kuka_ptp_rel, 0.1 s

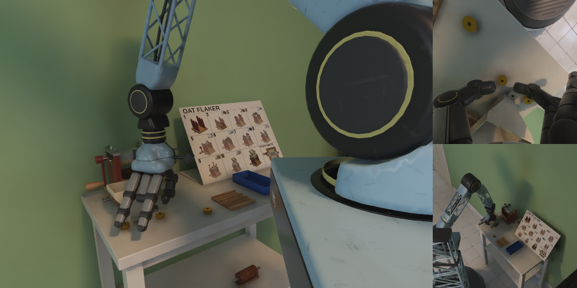R joints 57 36 14 124 -21 22 -101, 435 -376 839, 0 0 -100, 25 97 0, 32, tips 0 -29 158, 30 124 157, 0 27 160, -30 124 157. Torso joints 506. Base. Camera 216 295 1155, 9 -97 -22, -100 -9 -4

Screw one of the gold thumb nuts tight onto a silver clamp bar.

PTP_REL {A1 -0.22, A2 0.93, A3 -0.30, A4 -0.35, A5 -0.52, A6 -0.49, A7 -0.18}
GRIP(32.5)
